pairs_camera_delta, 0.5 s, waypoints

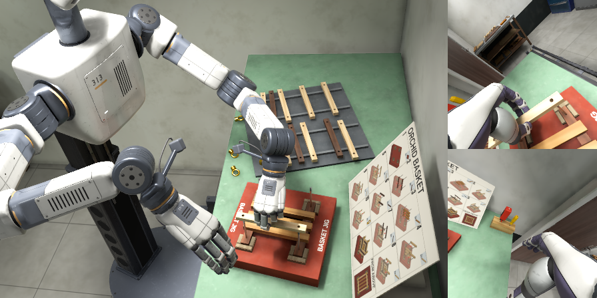R -35 192 913, 12 70 70, 86 28 -43, 96, tips 15 -12 123, 21 106 124, 4 106 125, -13 107 122, -28 104 102. L 113 190 1247, 13 71 69, 32 -69 65, 14, tips 15 -31 124, 23 -60 125, 6 -60 125, -10 -43 56, -22 -41 51. Base. Camera 1198, -12 -70 -70

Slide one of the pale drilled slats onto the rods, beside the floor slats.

R: position x=+0 y=+0 z=+0 | L: position x=+1 y=+7 z=+9 rotation rx=-0.1 ry=+0.6 rz=+0.0 grip=-14 thumb thumb_x=+2 thumb_y=-20 thumb_z=-6 index index_x=-2 index_y=+11 index_z=-4 middle middle_x=+0 middle_y=+9 middle_z=-4 ring ring_x=+0 ring_y=+0 ring_z=+0 little little_x=+0 little_y=+0 little_z=+0 | base forward=+0 left=+0 turn_left=+0.0
